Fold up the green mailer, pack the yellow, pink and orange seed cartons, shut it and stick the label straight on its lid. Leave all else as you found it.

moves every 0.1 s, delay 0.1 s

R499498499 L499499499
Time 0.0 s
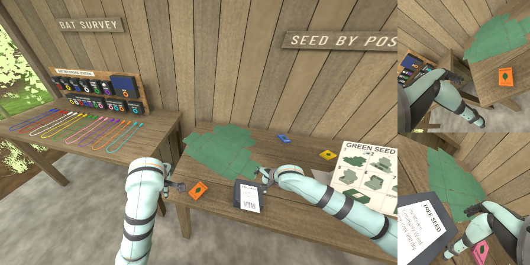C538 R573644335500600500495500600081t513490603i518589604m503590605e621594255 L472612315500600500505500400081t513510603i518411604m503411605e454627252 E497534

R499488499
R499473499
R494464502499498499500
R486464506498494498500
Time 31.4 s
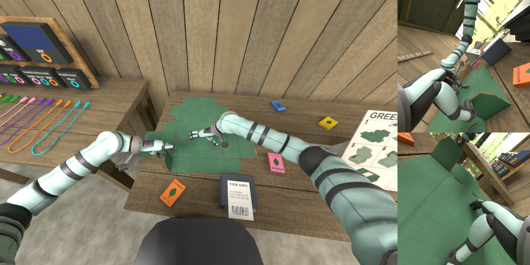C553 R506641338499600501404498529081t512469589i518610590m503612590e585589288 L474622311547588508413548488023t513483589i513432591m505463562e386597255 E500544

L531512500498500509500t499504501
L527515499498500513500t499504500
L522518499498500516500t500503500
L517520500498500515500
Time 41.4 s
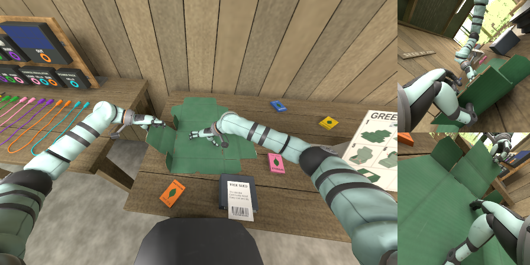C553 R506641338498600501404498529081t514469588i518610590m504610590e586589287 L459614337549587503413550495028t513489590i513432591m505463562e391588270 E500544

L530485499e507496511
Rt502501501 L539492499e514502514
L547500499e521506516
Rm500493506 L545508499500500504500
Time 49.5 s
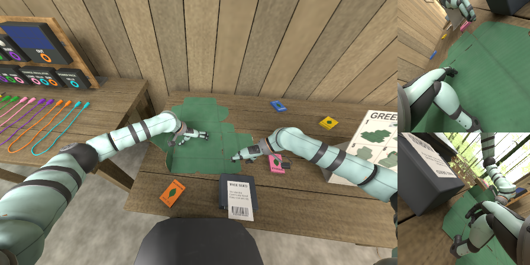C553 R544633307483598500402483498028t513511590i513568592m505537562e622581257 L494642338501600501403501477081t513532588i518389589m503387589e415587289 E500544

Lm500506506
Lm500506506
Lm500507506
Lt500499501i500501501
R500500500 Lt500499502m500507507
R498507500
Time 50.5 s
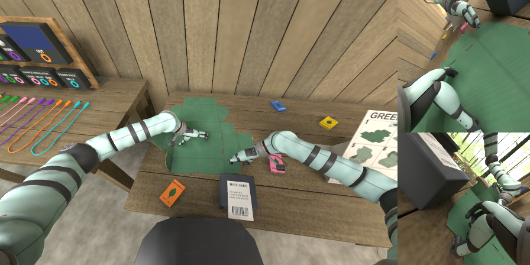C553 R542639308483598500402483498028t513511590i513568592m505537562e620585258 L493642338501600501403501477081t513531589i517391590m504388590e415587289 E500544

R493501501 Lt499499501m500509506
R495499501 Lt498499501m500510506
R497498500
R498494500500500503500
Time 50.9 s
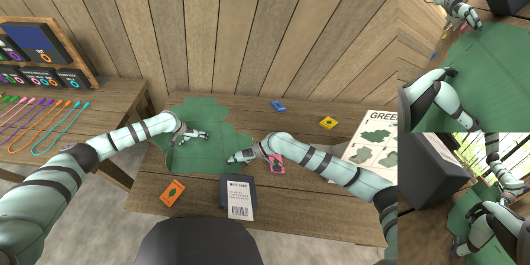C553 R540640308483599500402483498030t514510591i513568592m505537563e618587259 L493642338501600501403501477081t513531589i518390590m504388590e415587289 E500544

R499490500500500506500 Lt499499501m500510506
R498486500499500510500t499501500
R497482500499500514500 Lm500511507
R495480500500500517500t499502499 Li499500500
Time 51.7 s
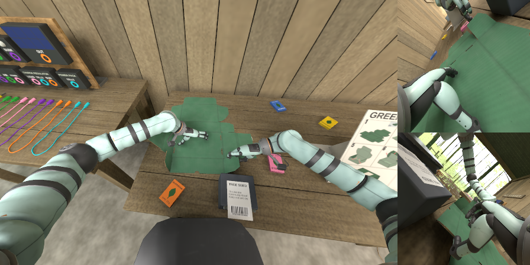C553 R535626308452588500412452498030t513510591i513568592m505537563e618590253 L493642338501600501403501477081t512531589i517390590m503388590e414587289 E500544

R469489502
R466499501499499499500 Lt500499501
R465507501499499497500 Lt501499500i501500500m501513507
R468514502500500493500t500494501
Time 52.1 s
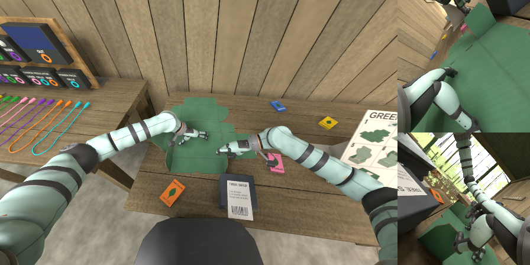C553 R521623308454589499411454498025t512515590i513568592m505537563e613592261 L494642338501600501403502477081t512531589i517389590m503388590e415587289 E500544

R471514502501500489500t500496501 L499509499
R475516500501500486500t500497501 Li500501500
R479518500500501484500t500497501 Lt500499502
R485520500500500486500t500498500 Lm500514508
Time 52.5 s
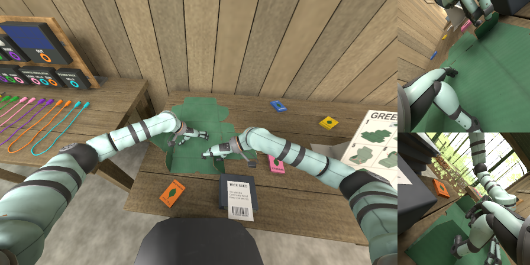C553 R511630308470595499405470498029t512511591i513568592m505537563e607591269 L494642338502600501403502477081t513531588i518390590m504388590e415587288 E500544

R490517500501500490500
R500493500501500494500 Lm500514508
R510467500500501498500
R519461501499507500500t501500500
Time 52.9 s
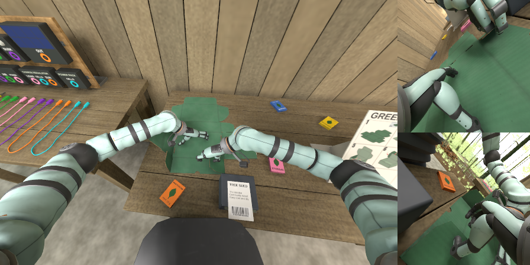C553 R510631308483599500401483498030t512510591i513568592m505537563e603589276 L494641338501600501403502477081t513531589i518390590m504388590e415587288 E500544

R525467504500513500500t501501500
R527475511500514500500 Lm500515508
R528482520499512500500t500501500
R527492531500507500500 Lt501498501m500515508
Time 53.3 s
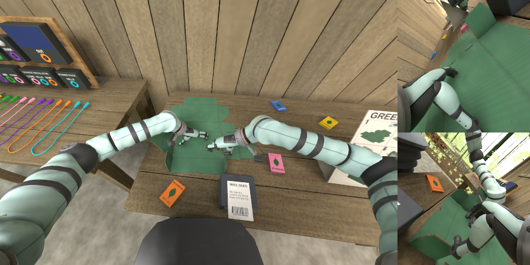C553 R522617314483599503403483518029t513511591i513568592m505537563e614577272 L494642338501600501403502477081t512531589i518390590m503388590e415587289 E500544

R525501540
R524505544500501500500
R524506545 Lt501498502m500516508
R524506544500500500500
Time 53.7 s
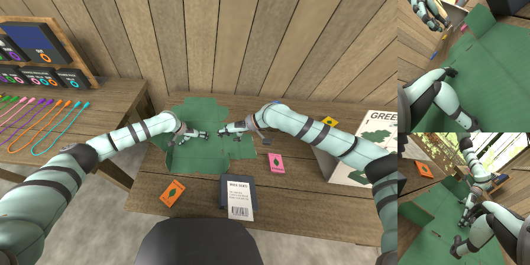C553 R532618330483598503404483520029t513511591i513568592m505537563e613576274 L494642338502600501403502477081t513531588i518390590m504389590e415587288 E500544

R524507544
R522511544 Lt501498503m500516509
R519516543
R514524541
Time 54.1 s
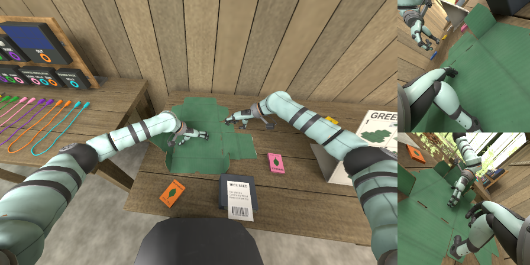C553 R543624352482598503404482520029t513511591i513568592m505537563e603579282 L494641338502600501403502477081t513531589i518390590m503389590e415587288 E500544

R509530536
R504521522
hold
R500501500
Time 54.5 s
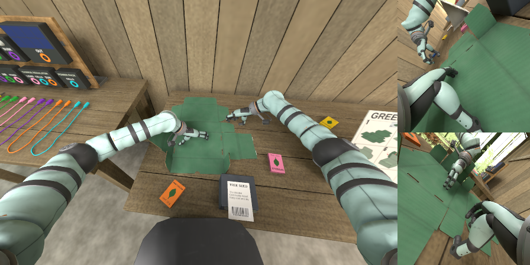C553 R546632361483598503404482520029t513511591i513568592m505537563e591581288 L494641338502600501403502477081t513531589i518390590m504389591e415587288 E500544

Lt500498502m499517508
hold
hold
R499500500
R498501500 Lm500517508
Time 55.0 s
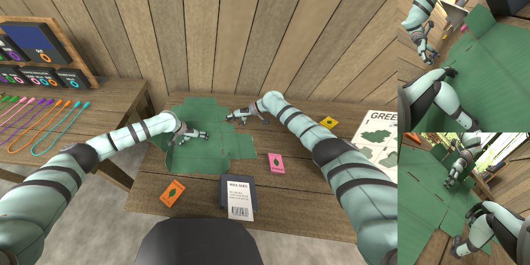C553 R546632362483599504404483520029t513511591i513568592m505537563e591581288 L494641338502600501403502477081t513531589i518390590m503389591e415587288 E500544

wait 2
R500499500
hold
R499503500
R496512499
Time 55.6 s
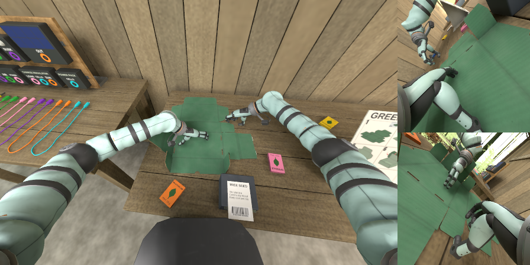C553 R546633362483599504404483520029t513511591i513568592m505537563e591581289 L494641338502600501403502477081t513531589i518390590m503389591e415587288 E500544

R495517499500501500500
R496515500
R495510500
R494504500
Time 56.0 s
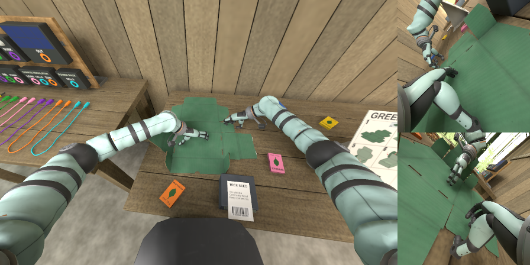C553 R544640361483598504404483521029t513511591i513568592m505537563e587584289 L494641338502600501403502477081t513531589i518390590m503389591e415587288 E500544

R493501501
R495500501
R497498500500500501500 Lm501518508
R498493500501500504500
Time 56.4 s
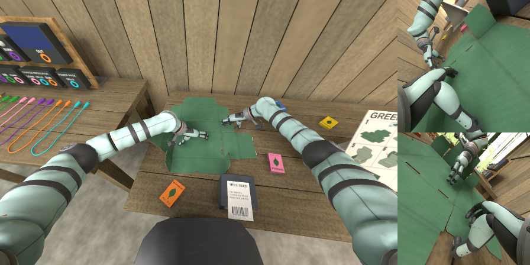C553 R542640362483599504404483521030t513510591i513568592m505537563e586585289 L494641338501600501403502477081t513531589i518390590m503389591e415587289 E500544

R498487500502500508500t500502499
R498483499503500512500
R496482499503500516500
R493480500503500518500t500503499
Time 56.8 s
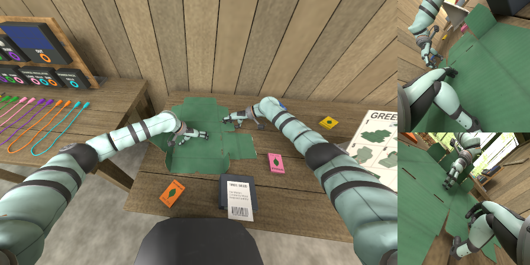C553 R541636361473596506406472520030t513510591i513568592m505537563e589586287 L494641338502600501403502477081t513531589i518390590m504390591e414587288 E500544

R489480500503500515500e500504498
R483480500502500510500t500503499e500501500 Lm500516508
R477482501501500506500e497500502
R470487501
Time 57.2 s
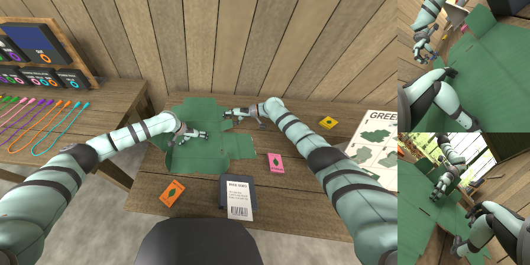C553 R537626362454588510414452519029t513511590i513568592m505537563e590587286 L493641338502600502403502477081t513531589i518390590m503390591e414587289 E500544

R466495501500499500500 Lt501498501
R465504502499499498500 Lm502515508
R466512502498500495500t501496501
R468515502498500492500t501495501
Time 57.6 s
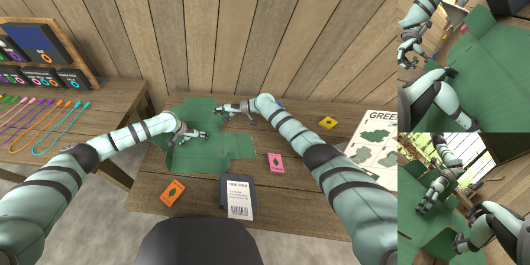C553 R525622363454588510414453518024t513515589i513568592m505537563e586587289 L494642338502600501403502477081t512531589i518390590m503390591e415587289 E500544

R473515501498500488500 Lt501498502
R478517501497500484500 Lt501498502
R482519500497500484500t500499500
R487520500498501488500 Lt501498502
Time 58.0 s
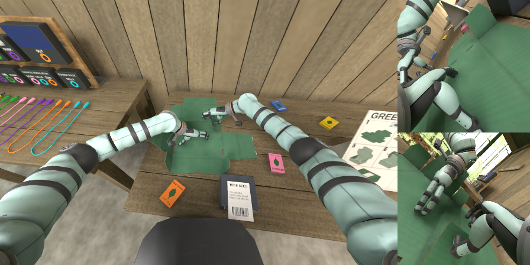C553 R512632363473596505406473520029t514511591i513568592m505537563e574583294 L494641338502600501403502477081t513531589i518390590m504390591e415587288 E500544

R495507500499501492500 Lt500498502
R505479500499500496500 Lm500515508
R516461499e525480503
R528458498
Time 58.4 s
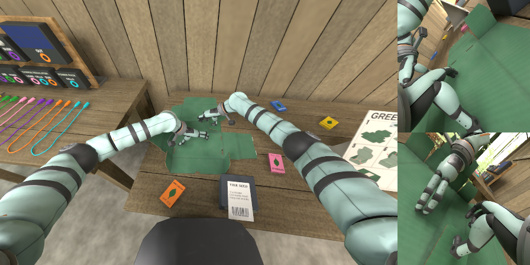C553 R511631362483599504404483521029t513511591i513568592m505537563e574581295 L494641338502600501403502477081t513531589i518390590m504390591e415587288 E500544

R537467493
R543480485500498501500
R546492478500497501500
R547500475499497500500
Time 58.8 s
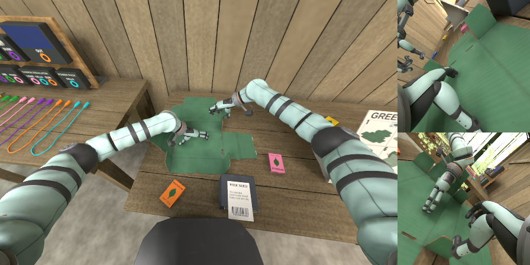C553 R529617358483598504403483519029t513511591i513568592m505537563e596575289 L494641338502600501403502477081t513531589i518390590m503390591e415587288 E500544

R547505473499497500500
R546506472499496500500
R545507472499496500500e530498473
R543512473499497501500e527498472 Lm500514507
